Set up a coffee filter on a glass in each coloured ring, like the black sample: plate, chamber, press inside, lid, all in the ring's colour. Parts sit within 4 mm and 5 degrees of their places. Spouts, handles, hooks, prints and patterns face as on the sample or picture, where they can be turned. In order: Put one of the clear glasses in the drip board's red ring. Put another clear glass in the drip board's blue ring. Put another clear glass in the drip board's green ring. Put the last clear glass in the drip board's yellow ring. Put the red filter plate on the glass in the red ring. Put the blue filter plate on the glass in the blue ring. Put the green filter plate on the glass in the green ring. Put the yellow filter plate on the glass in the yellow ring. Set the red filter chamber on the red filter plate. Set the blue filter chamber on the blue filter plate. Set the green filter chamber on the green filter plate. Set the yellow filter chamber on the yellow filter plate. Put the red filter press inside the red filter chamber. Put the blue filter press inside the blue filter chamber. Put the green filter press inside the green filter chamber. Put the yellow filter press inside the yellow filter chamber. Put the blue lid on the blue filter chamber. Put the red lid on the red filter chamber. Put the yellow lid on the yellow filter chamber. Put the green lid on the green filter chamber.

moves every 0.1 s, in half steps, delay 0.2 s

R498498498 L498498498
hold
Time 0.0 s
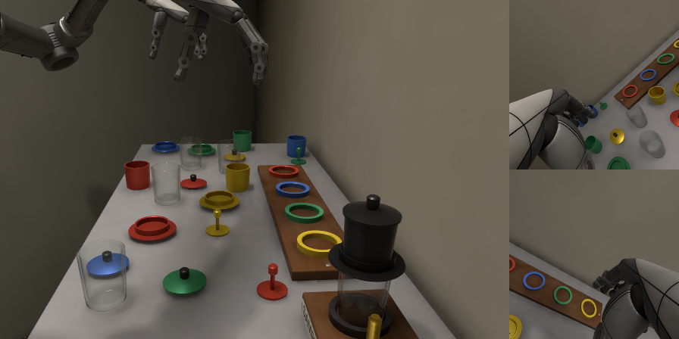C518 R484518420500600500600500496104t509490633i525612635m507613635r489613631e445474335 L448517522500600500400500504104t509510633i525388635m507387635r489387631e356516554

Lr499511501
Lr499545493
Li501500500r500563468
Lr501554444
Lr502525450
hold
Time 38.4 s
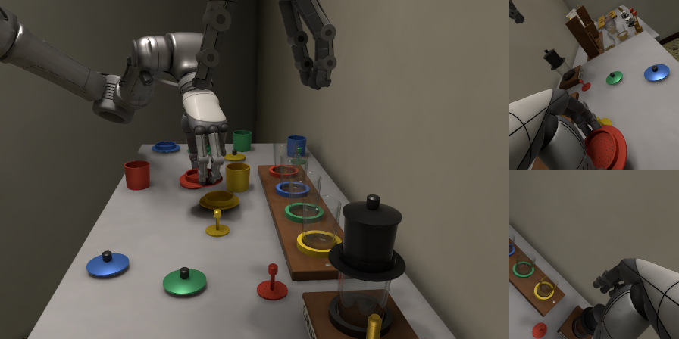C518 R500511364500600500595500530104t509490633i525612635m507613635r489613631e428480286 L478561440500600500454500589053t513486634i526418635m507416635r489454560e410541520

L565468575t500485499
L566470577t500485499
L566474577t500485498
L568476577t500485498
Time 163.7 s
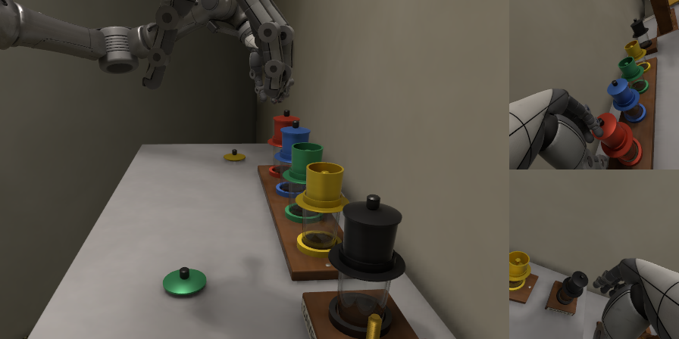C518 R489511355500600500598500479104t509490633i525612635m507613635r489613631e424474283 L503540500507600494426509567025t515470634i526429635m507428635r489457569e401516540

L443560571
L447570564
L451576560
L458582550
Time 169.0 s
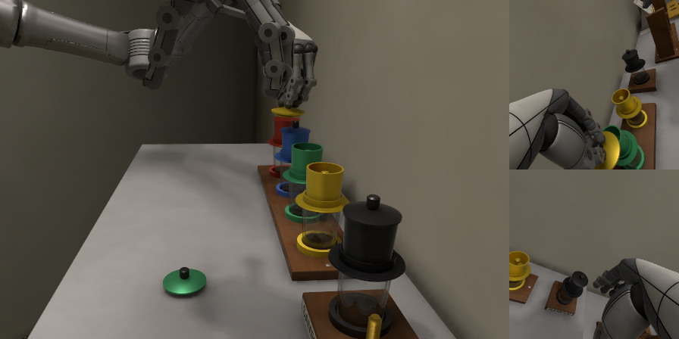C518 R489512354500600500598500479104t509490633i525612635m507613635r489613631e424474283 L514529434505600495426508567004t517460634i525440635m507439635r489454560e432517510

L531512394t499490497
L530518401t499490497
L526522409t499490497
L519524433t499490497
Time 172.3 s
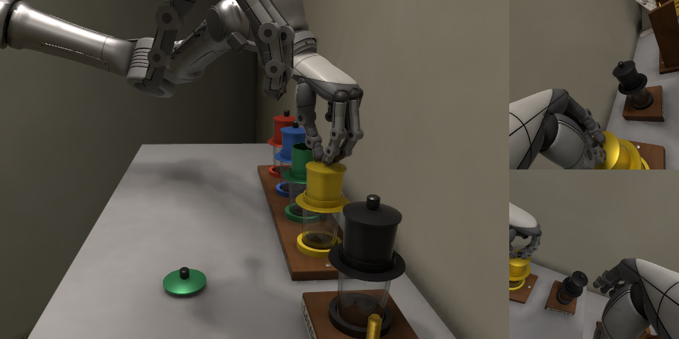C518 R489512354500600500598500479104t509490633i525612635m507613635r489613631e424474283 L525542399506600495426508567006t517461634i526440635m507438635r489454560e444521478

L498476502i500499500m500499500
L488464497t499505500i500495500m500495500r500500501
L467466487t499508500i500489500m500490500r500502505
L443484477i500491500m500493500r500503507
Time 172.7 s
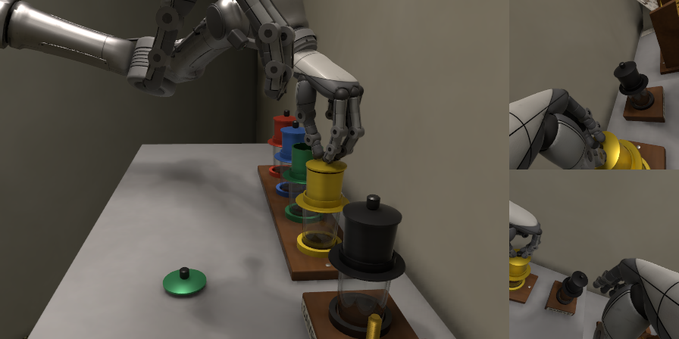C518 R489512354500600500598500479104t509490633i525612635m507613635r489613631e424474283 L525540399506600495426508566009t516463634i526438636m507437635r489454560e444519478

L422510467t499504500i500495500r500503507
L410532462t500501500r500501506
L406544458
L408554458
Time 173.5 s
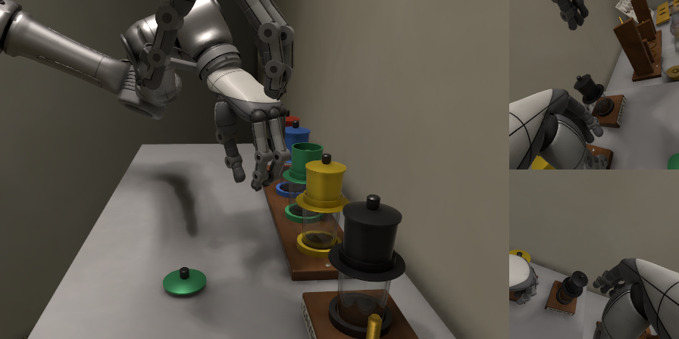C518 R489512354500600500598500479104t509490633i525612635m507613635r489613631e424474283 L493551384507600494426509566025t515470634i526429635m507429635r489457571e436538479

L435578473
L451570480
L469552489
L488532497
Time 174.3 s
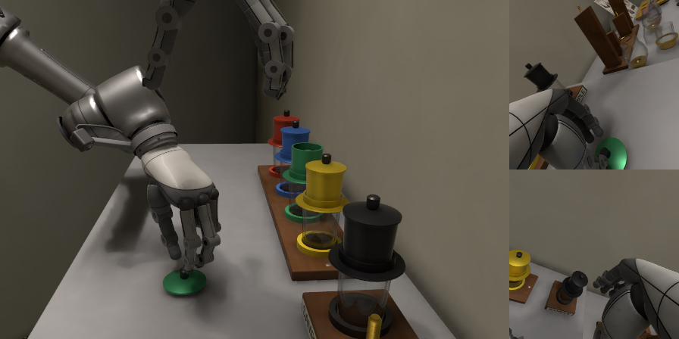C518 R489512354500600500598500479104t509490633i525612635m507613635r489613631e424474283 L476573376507600494426509567025t515470634i526429635m507429635r489457571e427552477

L498514502t501496500i500505500m500505500
L498518502i500505500
L498516502t501496500i500506500m500505500
L498512500t501497500i500506500m500505500
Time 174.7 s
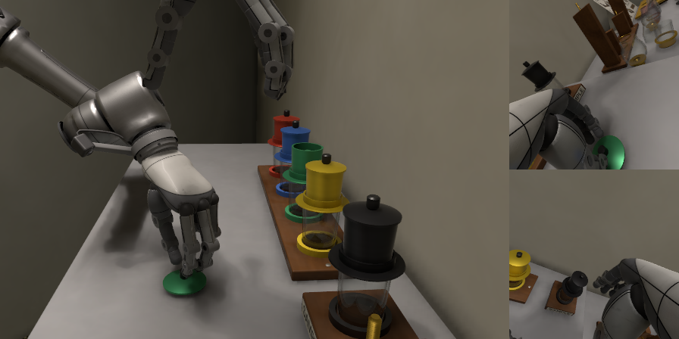C518 R489512354500600500598500479104t509490633i525612635m507613635r489613631e424474283 L476576376507600494426509567018t516467634i526433636m507433635r489457571e426553477

L498508500t500497500i500506500m500505500
Lt500497500i500506500m500505500
Lt501497500i500506500m500505500
Lt501496501m500503500
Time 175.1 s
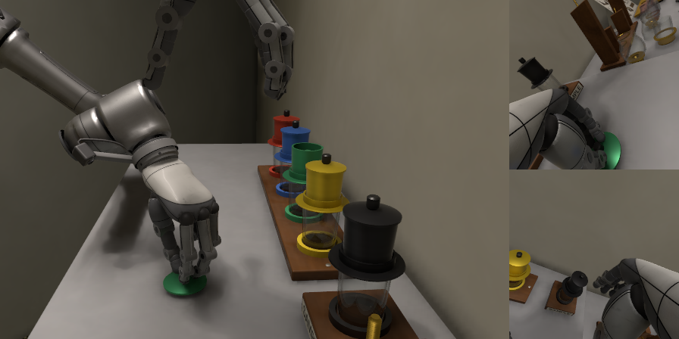C518 R489512354500600500598500479104t509490633i525612635m507613635r489613631e424474283 L476578376507600494426509567009t516464634i526439636m507438635r489457571e425554477

Lt500499500i499502499m500501499
Lt500495498i498503498m499503498r500500499
L498494502t501491496i498505497m499505497r500500497
L500486502t501488496i498507497m499506497
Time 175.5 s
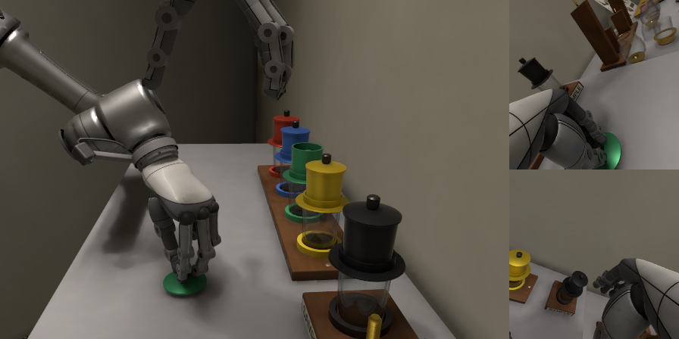C518 R489512354500600500598500479104t509490633i525612635m507613635r489613631e424474283 L476578376507600494426509567006t516463635i526441636m507440635r489457571e425554477

L504468508t501491497i499505498m500504498r500500497
L511454516t500493498i499504499m500503499r500500497
L523438531t500493498r500500497
L538428546t500493498r500499497
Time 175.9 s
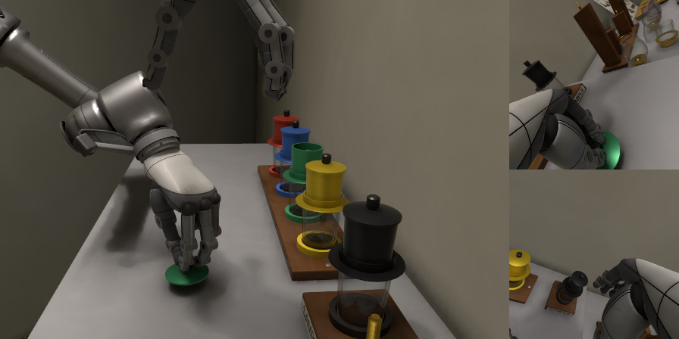C518 R489512354500600500598500479104t509490633i525612635m507613635r489613631e424475283 L477574377507600494426509567005t516462634i526442635m507441635r489457568e426553477

L547426556t500493498r500499497
L553430562t500493498r500499497
L555432564t500493498r500499497
L557436566t500492498e518442541
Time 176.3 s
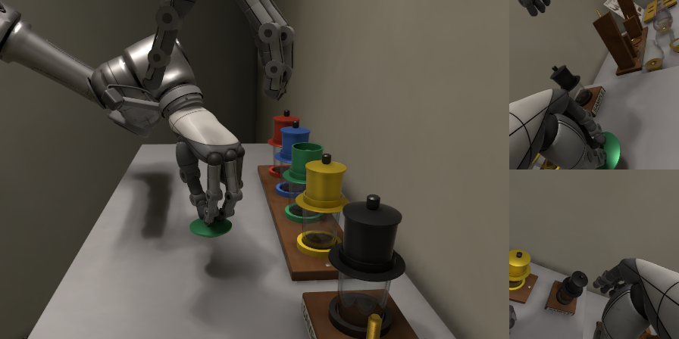C518 R489512354500600500598500479104t509490633i525612635m507613635r489613631e424474283 L487557389507600494426509567005t516462634i526442636m507440635r489456563e432541485

L559440567t500491497i499505498m500504498r500499498
L559444569500500500500t500490497i499506498m500505498r500498499
L559448571t500490497
L561450571t500490497
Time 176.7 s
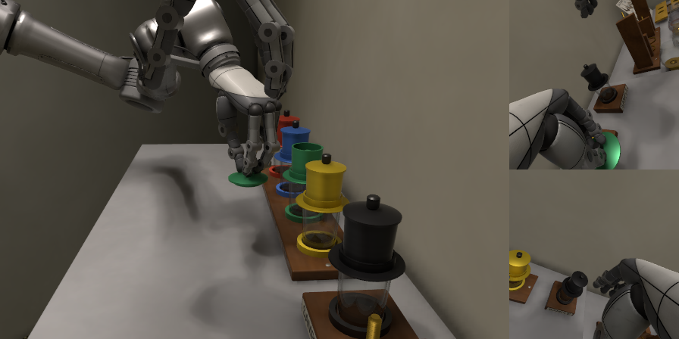C518 R489512354500600500598500479104t509490633i525612635m507613635r489613631e424474283 L498546401506600494426509567005t516462634i526442635m507440635r489455561e435532491

L563454573t499490497
L563460573t499490497
L557476568t499490497
L549490558t499490497
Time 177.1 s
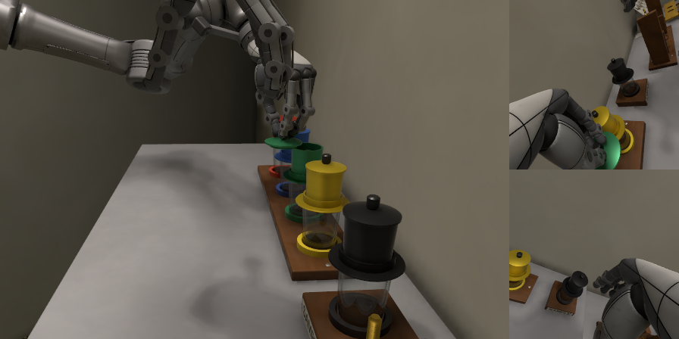C518 R489512354500600500598500479104t509490633i525612635m507613635r489613631e424474283 L514536418506600494426508567004t516462634i526442635m507441635r489453560e437520499

L532506539t499490497
L515516519t499490497
L502514506t499490497
L498504502t499490497i498505498
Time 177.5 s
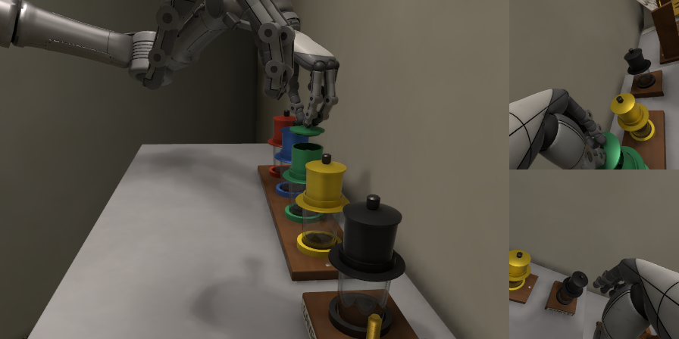C518 R489512354500600500598500479104t509490633i525612635m507613635r489613631e424474283 L522536427506600494426508567004t516462634i526442635m507441635r489453560e437518501

Lt499490497
Lt499490497
Lt499489497
Lt499490497
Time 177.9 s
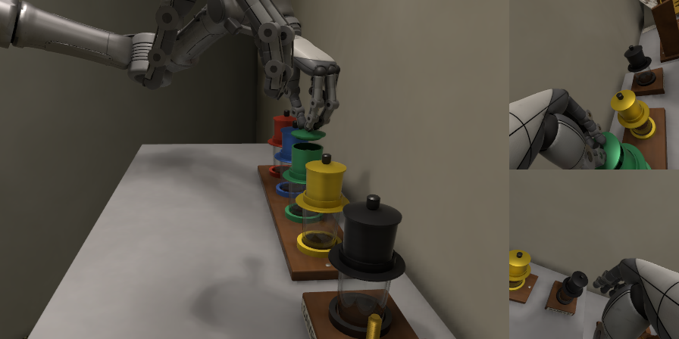C518 R489512354500600500598500479104t509490633i525612635m507613635r489613631e424474283 L522537427506600494426508567004t516462634i526442635m507441635r489453560e436519501

L498498498t499489497
Lt499490497
Lt499490497
Lt498490496
Lt498490496
Lt498490497
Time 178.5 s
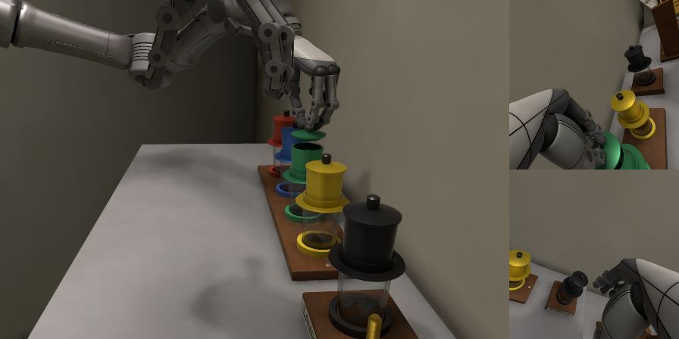C518 R489512354500600500598500479104t509490633i525612635m507613635r489613631e424474283 L522537427506600494426508567004t516462634i526442635m507441635r489453560e437519501

L496502500t498489497
L496510500t498489497
L498518500t498489497
L498520500t498489497
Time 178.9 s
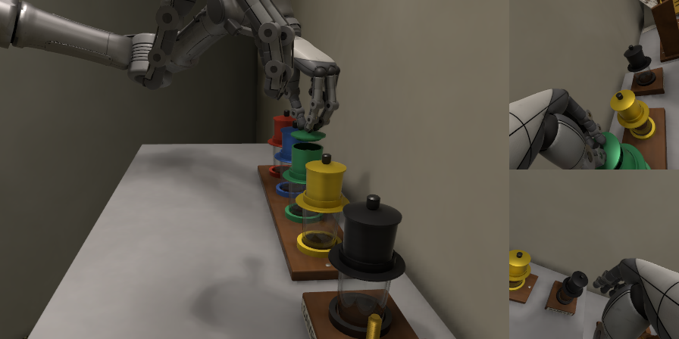C518 R489512354500600500598500479104t509490633i525612635m507613635r489613631e424474283 L522538427506600494426508567004t516462634i526442635m507441635r489453560e437519501

L498516500t498489497
L498510500t498489496i499505498
L498506498t498490496
L500502496t498490497
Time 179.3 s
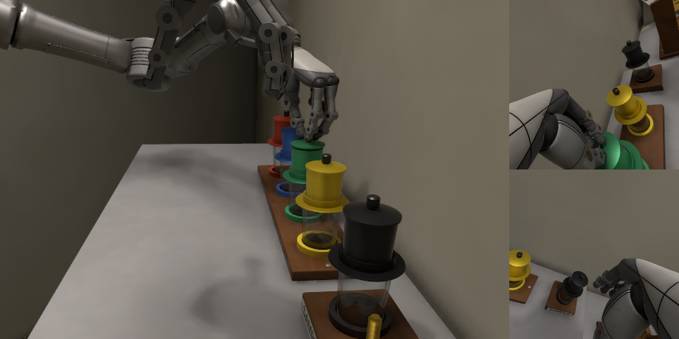C518 R489512354500600500598500479104t509490633i525612635m507613635r489613631e424474283 L522542427506600494426509567004t516462634i526442635m507441635r489453560e436522501

Lt497490497
Lt497490497i499504499
Lt497490497
Lt497490497
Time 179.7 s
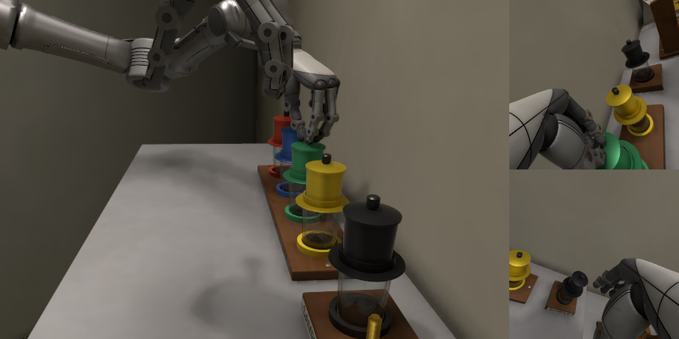C518 R489512354500600500598500479104t509490633i525612635m507613635r489613631e424474283 L522542427506600494426508567004t517462634i526442636m507441635r489453560e436522500

Lt497490497
Lt498495498i499502499m500502499
L498498500500498500500t500501500i500500499m500501500
Li500499500m500499500
Li500499500
L498490500t500501500i500499500m500499500
L498476500i500499500m500498500
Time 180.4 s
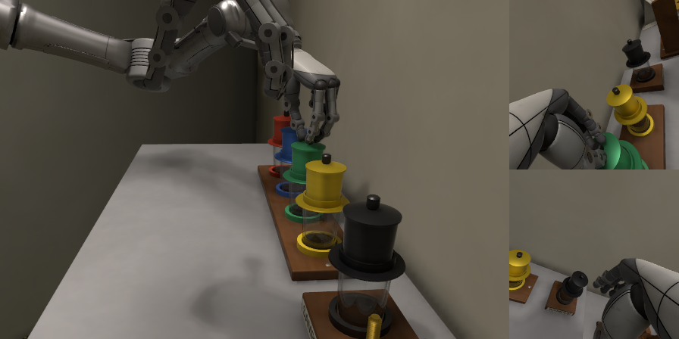C518 R489512354500600500598500479104t509490633i525612635m507613635r489613631e424474283 L522542427506600494426508566007t516464634i526441636m507439635r489453560e436522500

L484458499500500500500t499505500i500494500m500494500
L460444496502500502500t499508500i499488500m500490500r500502505
L432442495504500504500t498511500i499486500m500488500r500501505
L410450494504500506500t498511500i500487500m500488500r500501506
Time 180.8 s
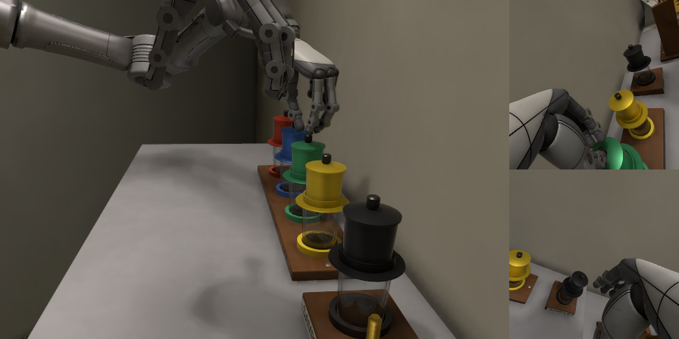C518 R489512354500600500598500479104t509490633i525612635m507613635r489613631e424474283 L518535426506600495426508566018t515468634i526435636m507433635r489454562e436518501

L400468494504500508500t498511500i500489500m500489500r500501505
L402484492504500508500t498511500i500489500m500489500r500502505
L422502493504500506500t498511500i500489500m500489500
L452516496t498511500i500489500m500489500r500501502
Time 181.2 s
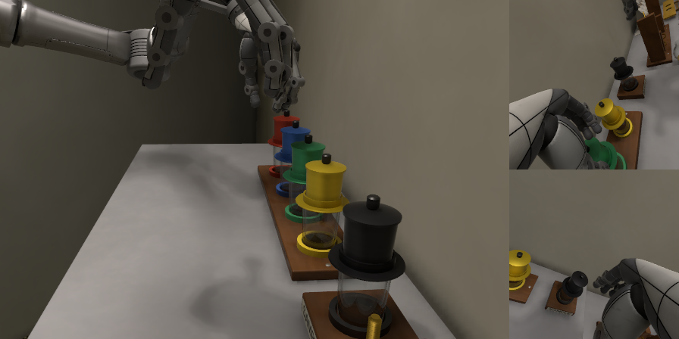C518 R489511354500600500598500479104t509490633i525612635m507613635r489613631e424474283 L499528425502600498425503566047t513482634i526419636m507419635r489456569e433517508

L476518497502500504500t498511500i500489500m500489500
L492510498t498511500i500489500m500489500
L496502500t498511500i500489500m500489500
Lt499508500i500492500m500492500
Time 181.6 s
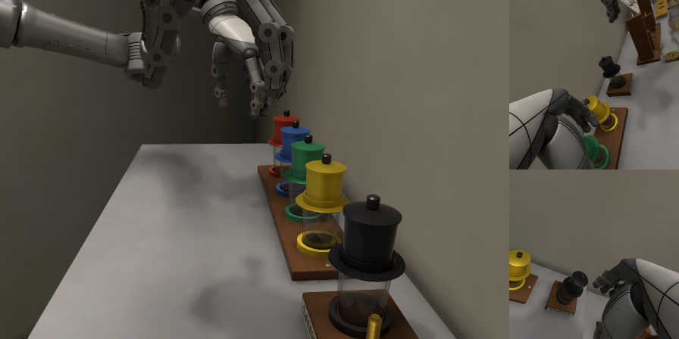C518 R489512354500600500598500479104t509490633i525612635m507613635r489613631e424474283 L492531424500600500425500566075t511496634i526405636m507405636r489457571e432519509

hold
Lt500500499
Lt500498500
hold
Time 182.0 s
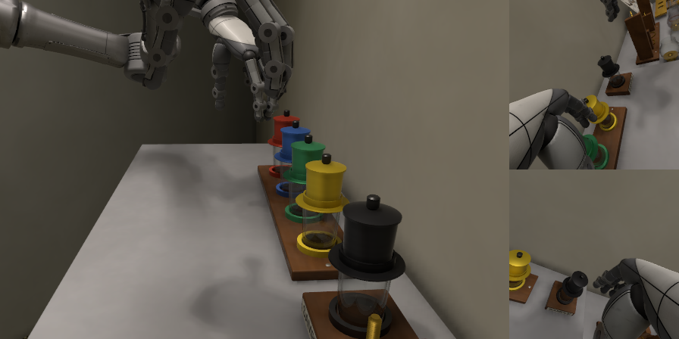C518 R489512354500600500598500479104t509490633i525612635m507613635r489613631e424474283 L492531425500600500425500566090t510503634i526397636m507397636r489457571e431519510

hold
hold
hold
hold
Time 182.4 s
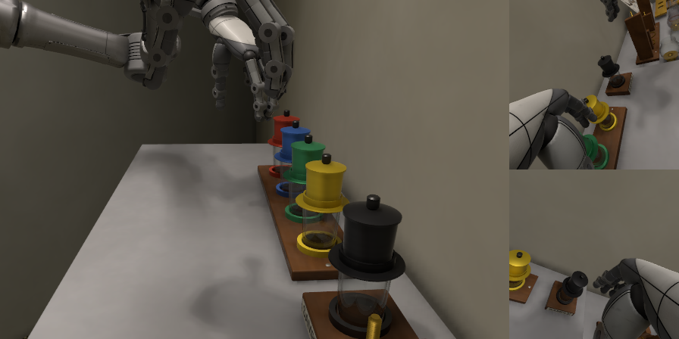C518 R489512354500600500598500479104t509490633i525612635m507613635r489613631e424474283 L492531425500600500425500566088t510501634i526397636m507397636r489457571e431519510

hold
hold
hold
hold
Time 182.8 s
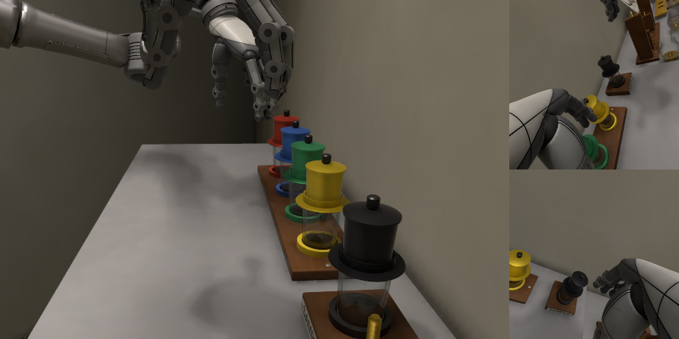C518 R489512354500600500598500479104t509490633i525612635m507613635r489613631e424474283 L492531425500600500425500566088t510501634i526397636m507397636r489457571e431519510

done
